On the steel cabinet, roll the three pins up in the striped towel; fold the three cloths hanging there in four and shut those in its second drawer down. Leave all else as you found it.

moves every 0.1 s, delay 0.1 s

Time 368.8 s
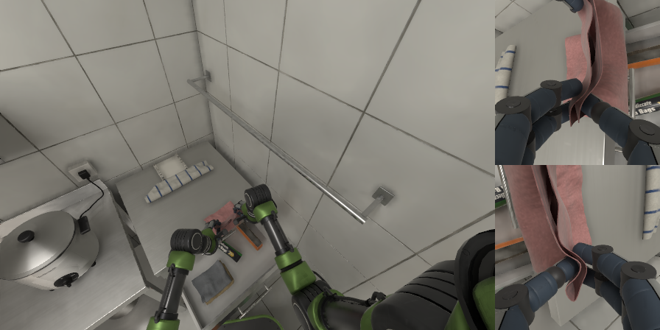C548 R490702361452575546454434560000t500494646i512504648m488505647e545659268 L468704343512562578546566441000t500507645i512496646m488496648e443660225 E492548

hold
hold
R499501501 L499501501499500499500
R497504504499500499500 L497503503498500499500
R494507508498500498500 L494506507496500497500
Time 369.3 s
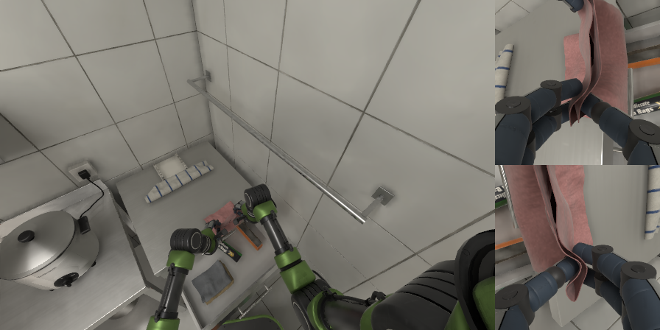C548 R490703361453575546454435560000t500494646i512504648m488505647e545659269 L468705344513562577547565440000t500507645i512496646m488496648e443661226 E492548

R492510512496500497500 L491509511495500496500
R490513514495500496500 L489512514493500495500
R488514516495500496500 L488513516492500494500
R488515517495500496500 L487514515492500494500
R488515516495500496500 L488513515492500494500
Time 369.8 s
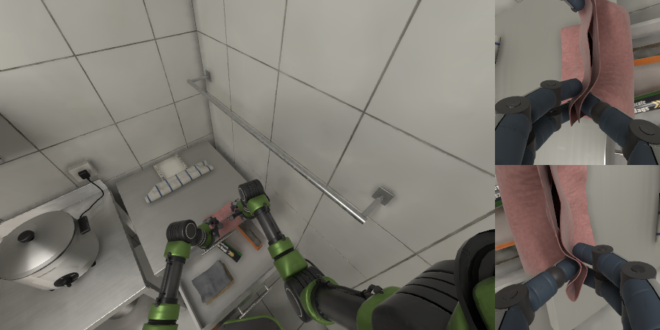C548 R486709368457581540451441564000t500494646i512504648m488505647e540655278 L463710350518569570551555434000t500507645i512495647m488496648e444661235 E492548

R489515515495500496500 L489514513492500494500
R491515513495500496500 L490514512492500494500
R492515512494500495500 L491514511493500494500
R493516511494500495500 L491514510493500495500
R493516511494500495500 L491514510493500495500
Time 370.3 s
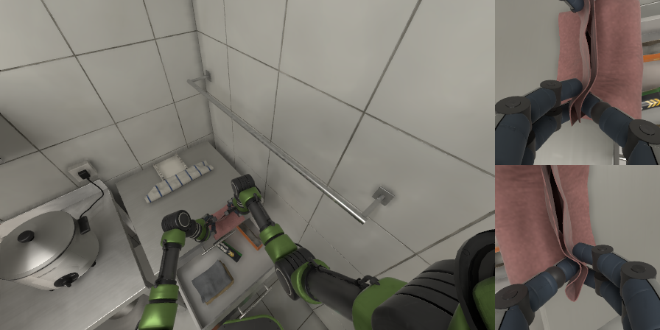C548 R482715373462586534447449568000t500494646i512504648m488505647e534650289 L460716354523573564555544429000t500507645i512495647m488496648e444660245 E492548

R493516511494500496500 L491514510493500495500
R493515511495500496500 L492514509493500495500
R494514510495500496500 L493513509493500495500
R495511508496500496500 L494511507495500496500
R497508505497500497500 L496508504496500497500
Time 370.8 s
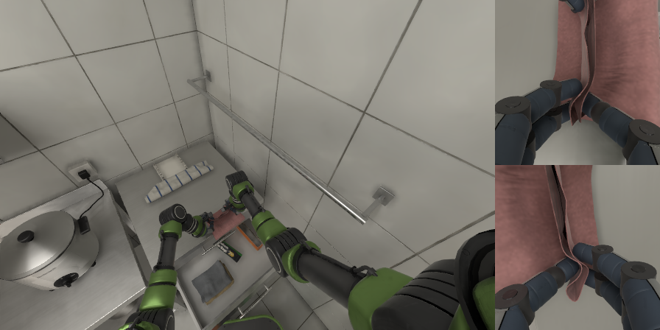C548 R479722377467590528445457572000t500494646i512504648m488505647e527642299 L457721358529577557558533426000t500507645i512495647m488496648e442658255 E492548

L497504501
hold
hold
hold
hold
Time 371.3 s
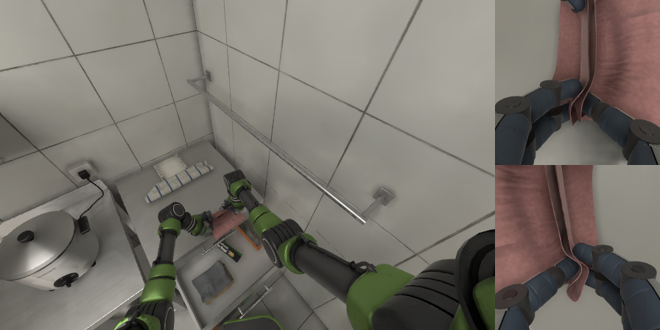C548 R479723377468591526444459572000t500494646i512505648m488505647e526640302 L456723359530578555558531425000t500507645i512495647m488496648e441658257 E492548

R501499500t500518491 Lt500484492i500512494m500515493
Rt500511494i500491495m500493496 Lt500490495i500506496m500508495
R500499500t500497498i500504498m500504499 L500499499t500503499i500495499m500495498
R500498500t500488500i500513499m500512500 L500499499t500511500i500488500m500487499
R500498500501500501500t500486500i500514499m500514500 L499499500t500513500i500487500m500486499
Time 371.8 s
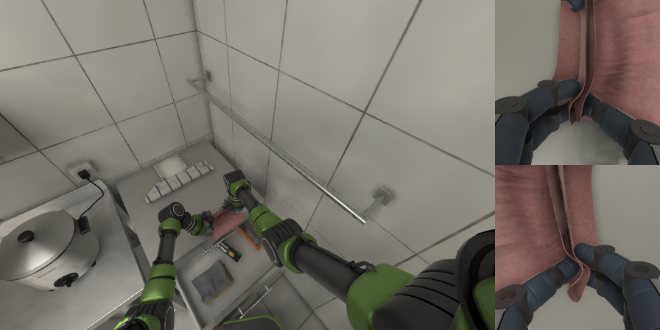C548 R479723378468591527444459572000t500491645i512508647m488508646e526639302 L456723359530578555558531425001t500509645i512491646m488492646e441658257 E492548

R500498500 Lt500511501
R500498500t500495500i500505500m500505500 Lt500505500i500495500m500495500
R500498501501500501500t500499500i500501500 L500499500i500499500
R498497502502500501500 L498499502
R496498504503500502500 L496498505
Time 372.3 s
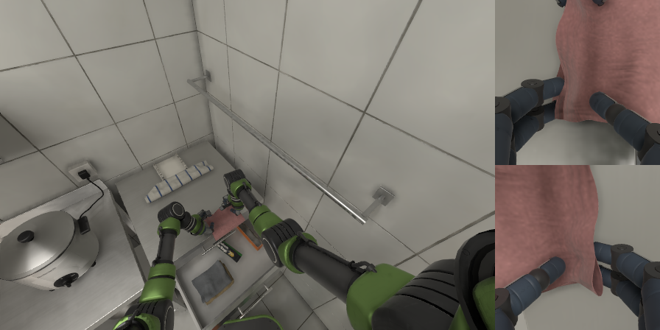C548 R478722379467590528445458572021t500481645i512518647m488518647e526639302 L455723360530578555558531425021t500520645i512482646m488482646e441658258 E492548

R493498507504500503500 L493499509501500501500
R491498511505500504500 L491499513502500501500
R490498513506500505500 L489499515502500502500
R489498514507500505500 L488499516502500502500
R489498514507500505500 L488498515503500502500
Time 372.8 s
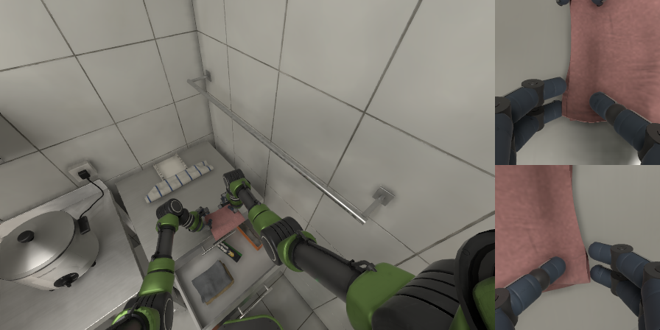C548 R475722383462586534447450569020t500481645i512518647m488518647e525638303 L452723365529577557558533425021t500520645i512482646m488482646e440656262 E492548

R490495513507500506500 L488496514504500502500
R494490508507500506500 L491490507506500504500
R499483502507500505500 L495482501508500507500
R503477496507500505500 L499475493511500509500
R506473492507500505500 L502471489513500510500
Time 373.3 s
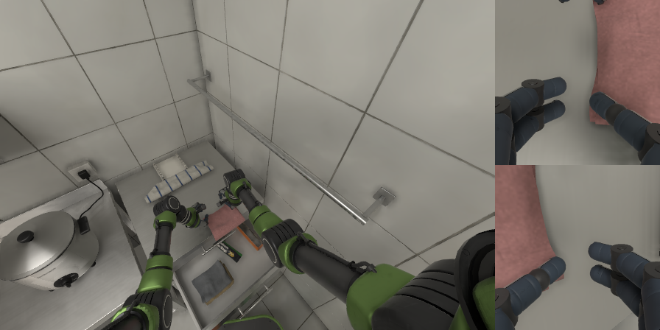C548 R472717386456579542451439563020t500481645i512518647m488518647e527641299 L448717367523573564555545429021t500520645i512482646m488482646e440657260 E492548

R506474492506500505500 L502472488513500509500
R505479493 L502477490511500508500
R503487496503500502500 L501485494
L501492497
R501497499
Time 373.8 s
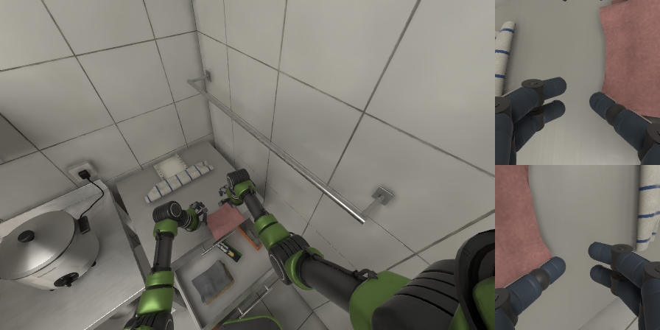C548 R473710385453575546454434560020t500481645i512518647m488518647e531647293 L448710365517567572550557435021t500520645i512482646m488482646e442659251 E492548

hold
hold
hold
hold
hold
